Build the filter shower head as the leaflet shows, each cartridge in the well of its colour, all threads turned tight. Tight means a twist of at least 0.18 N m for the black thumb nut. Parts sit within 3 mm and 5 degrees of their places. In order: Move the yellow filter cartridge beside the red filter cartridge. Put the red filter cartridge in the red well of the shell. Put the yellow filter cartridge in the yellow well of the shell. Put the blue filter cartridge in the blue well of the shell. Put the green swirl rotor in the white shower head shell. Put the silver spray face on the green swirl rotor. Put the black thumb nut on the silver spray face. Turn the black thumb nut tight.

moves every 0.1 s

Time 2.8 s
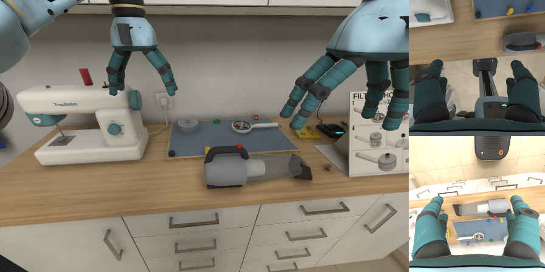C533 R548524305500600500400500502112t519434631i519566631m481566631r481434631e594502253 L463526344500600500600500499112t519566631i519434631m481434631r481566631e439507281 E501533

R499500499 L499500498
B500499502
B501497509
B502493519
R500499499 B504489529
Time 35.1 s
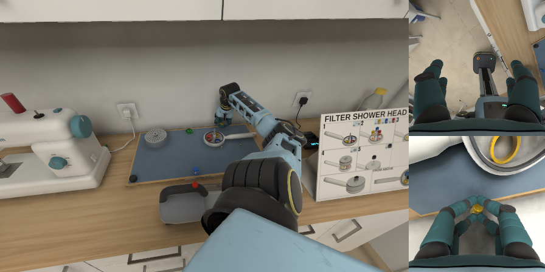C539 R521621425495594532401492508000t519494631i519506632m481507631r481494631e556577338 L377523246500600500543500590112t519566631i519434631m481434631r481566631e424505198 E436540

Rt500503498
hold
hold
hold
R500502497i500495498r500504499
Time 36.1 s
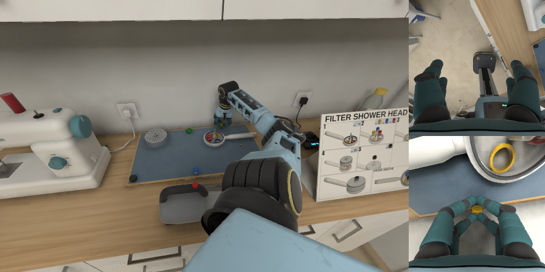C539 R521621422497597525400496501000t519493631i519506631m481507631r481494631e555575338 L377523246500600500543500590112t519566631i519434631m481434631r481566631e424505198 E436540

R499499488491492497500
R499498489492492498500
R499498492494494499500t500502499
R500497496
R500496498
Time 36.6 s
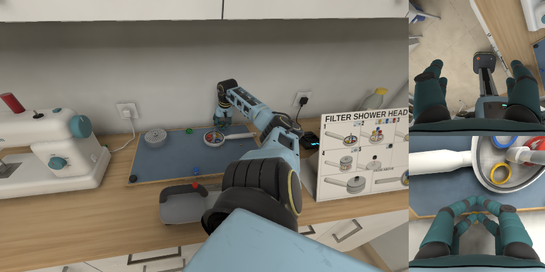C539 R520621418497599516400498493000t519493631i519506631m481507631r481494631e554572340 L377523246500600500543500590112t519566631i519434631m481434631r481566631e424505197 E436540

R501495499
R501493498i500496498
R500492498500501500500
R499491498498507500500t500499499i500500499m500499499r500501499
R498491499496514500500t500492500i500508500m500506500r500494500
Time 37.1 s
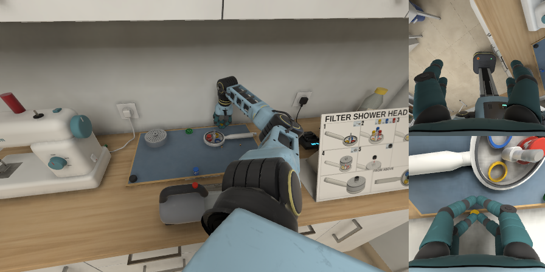C539 R520618418498599514400498497000t519492631i519507631m481507631r481494631e553571341 L377523246500600500543500590112t519566631i519434631m481434631r481566631e424505197 E436540

R497491499494520501500t500489500i500512500m500510500r500490500
R497491498494522501500r500490500
R497492498494522502500
R498492498494519501500t500494500i500507500m500507500r500493500
R499494498496513501500t500493500i500507500m500508500r500492500
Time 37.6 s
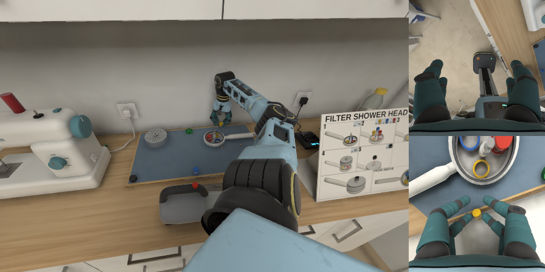C539 R518615418499600506404498528023t519480631i519519631m481518631r481482631e550566344 L377523246500600500543500590112t519566631i519434631m481434631r481566631e424505197 E436540

hold
Rt500497500
hold
Rt500501500i500499500
Ri500499500
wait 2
R502503502502491499500i500501500
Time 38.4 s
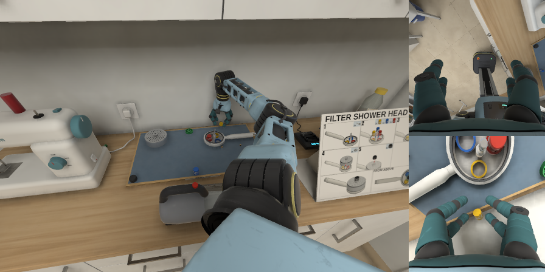C539 R518615418499600505405498531030t519477631i519523631m481524631r481477631e549565345 L377523246500600500543500590112t519566631i519434631m481434631r481566631e424505197 E436540

R504507506503482499500
R506511508504476498500
R506512508504477498500
R505513505503484498500
R503513503
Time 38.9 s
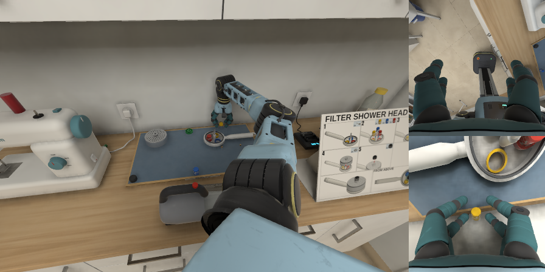C539 R520620422500600509400500502031t519477631i519524631m481524631r481477631e548564345 L377523246500600500543500590112t519566631i519434631m481434631r481566631e424505197 E436540

R501513501e497494502
R500512500t500505500i500495500m500495500r500505500e497494502
R501508499e499495500
Rt500505500m500495500
Rt500505500i500495500m500495500r500505500
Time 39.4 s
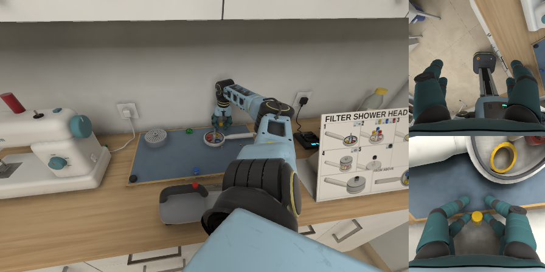C539 R520624423500600510400500501022t519481631i519520631m481519631r481481631e548563346 L377523246500600500543500590112t519566631i519434631m481434631r481566631e424505197 E436540

Ri500495500m500495500r500505500
Rt500502499i500497499m500497499r500503499
Rt500504498i500493497m500492497r500508497
Rt500507497i500489495m500486494r500513495
Rt500507497i500489495m500486494r500514494
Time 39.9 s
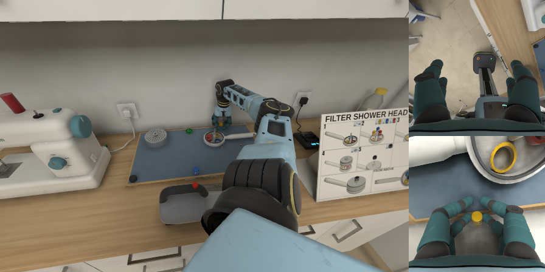C539 R520624423500600510400500501005t519489629i519510628m481516631r481483631e548563345 L377523246500600500543500590112t519566631i519434631m481434631r481566631e424505197 E436540

Ri500492497
Rr500513495
Ri500499500r500513495
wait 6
R501499497
hold
hold
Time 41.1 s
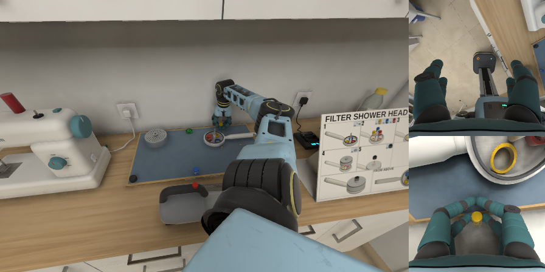C539 R520624422500600510400500501000t519491628i519506626m481516630r481483630e548563345 L377523246500600500543500590112t519566631i519434631m481434631r481566631e424505197 E436540

hold
R501495496
R501492495
R501487494
R502483493
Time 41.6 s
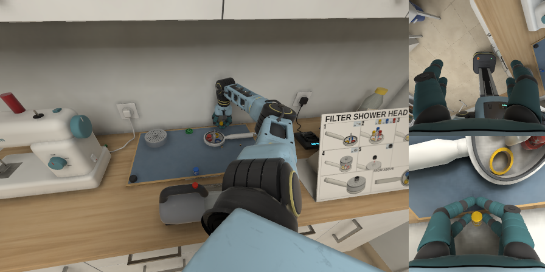C539 R520622421500600510400500501000t519491628i519506626m481516630r481483630e549564345 L377523246500600500543500590112t519566631i519434631m481434631r481566631e424505197 E436540

R501476490
R500469487499501500500
R498459481497503500500
R494453474495505500500
R484457463489509501500
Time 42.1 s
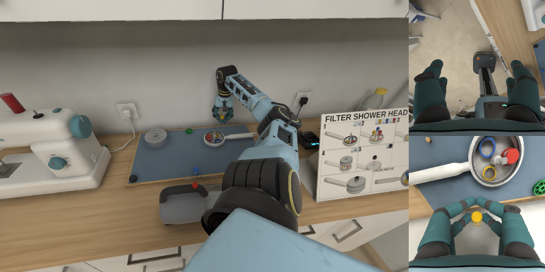C539 R519607415500600506400500505000t519491628i519506626m481516630r481483630e551567343 L377523246500600500543500590112t519566631i519434631m481434631r481566631e424505197 E436540

R473467454482511502500
R465480448477513503500
R461490445474514504500
R460498445471515506500
R461503446467515509500
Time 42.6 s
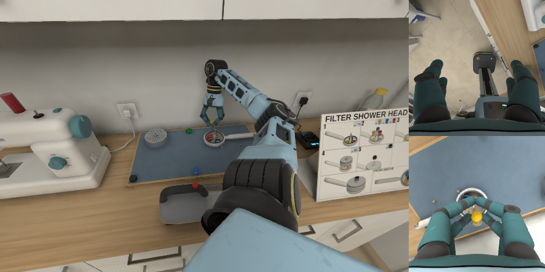C539 R504600392493596473403500525000t519491628i519506626m481516630r481483630e550565344 L377523246500600500543500590112t519566631i519434631m481434631r481566631e424505197 E436540

R464510449465514511500e496494503
R467516453465513513500e498496502
R470524458465511514500e497495502
R474528463466509515500e492491506
R480527470470506513500e485479509
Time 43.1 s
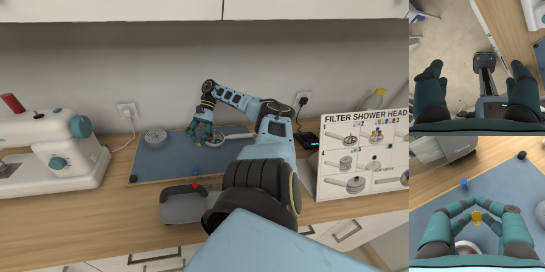C539 R490609373471568433408500540000t519491628i519506627m481516630r481483630e548563345 L377523246500600500543500590112t519566631i519434631m481434631r481566631e424505197 E436540

R486523478476506511500e474460514
R493515488486505507500e472461512
R498508495e479472508
R500503499499503501500
hold
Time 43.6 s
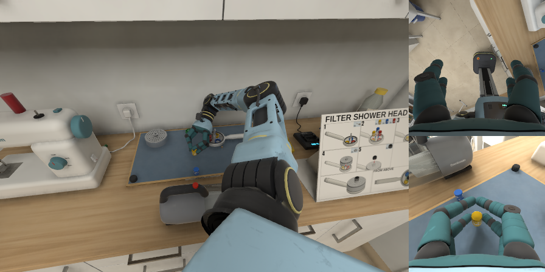C539 R487614369462553424410500545000t519491628i519506627m481516630r481483630e540551349 L377523246500600500543500590112t519566631i519434631m481434631r481566631e424505197 E436540

R501499498
R501499498500500500500
hold
hold
hold
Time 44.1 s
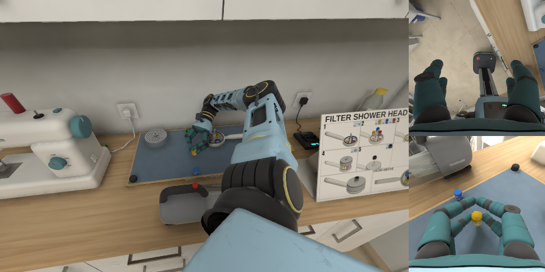C539 R486614369462553424411500545000t519491628i519506627m481516630r481483630e539551349 L377523246500600500543500590112t519566631i519434631m481434631r481566631e424505197 E436540

hold
R502503498
R502508497500500501500
R502510497
R501508497
R501505498
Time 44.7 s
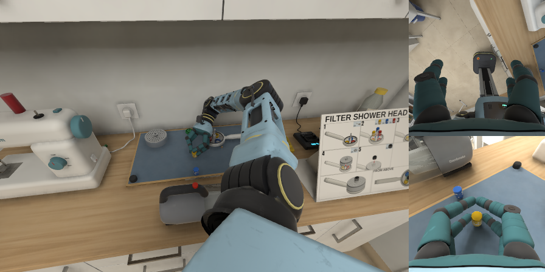C539 R487617369462553424410500545000t519491628i519506627m481516630r481483630e537551350 L377523246500600500543500590112t519566631i519434631m481434631r481566631e424505197 E436540

Rt500500501m500487495
Rt500496501i500504501m500493497r500507497
Rt500488503i500514504m500503500r500497500
Rt500483503i500520505m500510501r500490501
Ri500518504m500511501r500490501
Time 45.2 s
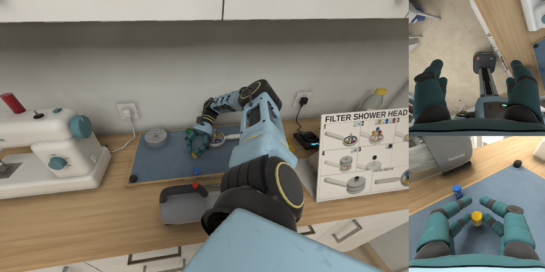C539 R487618369462553424411499545018t519481630i519515630m481519631r481481631e536551350 L377523246500600500543500590112t519566631i519434631m481434631r481566631e424505197 E436540

Rr500491501
Rr500496500
Rm500502500
Rt500499500
hold
Re494494500
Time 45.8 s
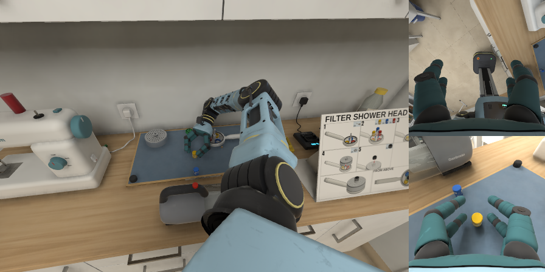C539 R487618369462553424411499545037t519473631i519527631m481527631r481473631e536551350 L377523246500600500543500590112t519566631i519434631m481434631r481566631e424505197 E436540

R501498498501500499500
R501498500507500496500
R501499500514500493500e513483495
R501499501521500490500
R503499502524500488500
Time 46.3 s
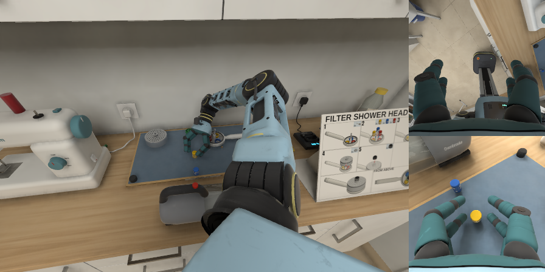C539 R487619370467568434411500545037t519473631i519527631m481527631r481473631e538544349 L377523246500600500543500590112t519566631i519434631m481434631r481566631e424505197 E436540

R504499503526500487500
R505500503526500487500
R504501503527500487500
R504501503527500487500
R503501503527500487500
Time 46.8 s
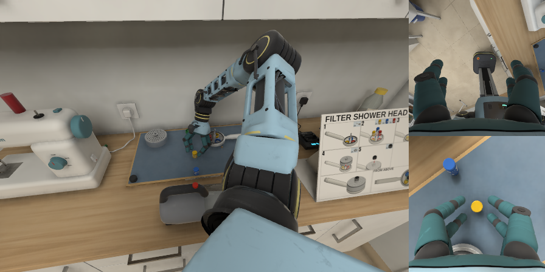C539 R489620373483593467410499545037t519473631i519527631m481527631r481473631e535523343 L377523246500600500543500590112t519566631i519434631m481434631r481566631e424505197 E436540

R502501503526500487500
R502501502524500487500
R502501502522500489500
R501501501516500492500
R501500501510500495500
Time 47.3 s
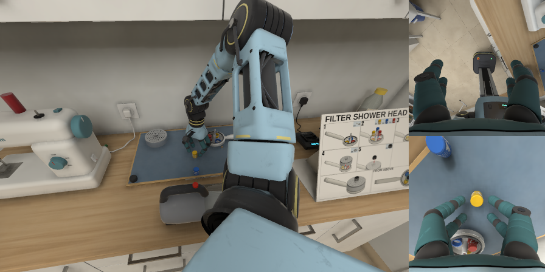C539 R490621375499600498410500544037t519473631i519527631m481527631r481473631e522509336 L377523246500600500543500590112t519566631i519434631m481434631r481566631e425505197 E436540

hold
hold
hold
hold
R500499498
hold
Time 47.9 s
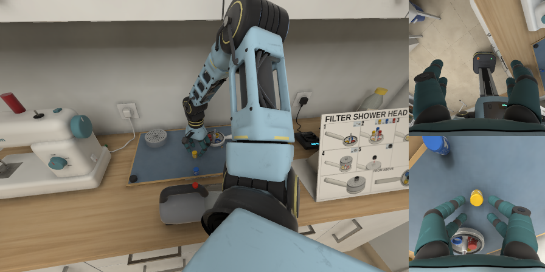C539 R490621375500600500410500544037t519473631i519527631m481527631r481473631e520508335 L377523246500600500543500590112t519566631i519434631m481434631r481566631e424505197 E436540

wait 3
R500500499
hold
hold
R501499499
hold
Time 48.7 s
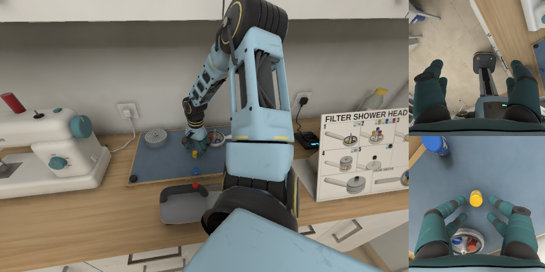C539 R490621375500600500410500544037t519473631i519527631m481527631r481473631e520508335 L377523246500600500543500590112t519566631i519434631m481434631r481566631e425505197 E436540

Rt500502499i500497499m500497499r500502499
R501499499t500505499i500492498m500492498r500508498
Rt500507500i500492500m500493500r500507500
Rt500508500i500493500m500492500r500508500
Rt500503499i500495499m500496499r500504499
Rt500504500i500496500m500496500r500503500
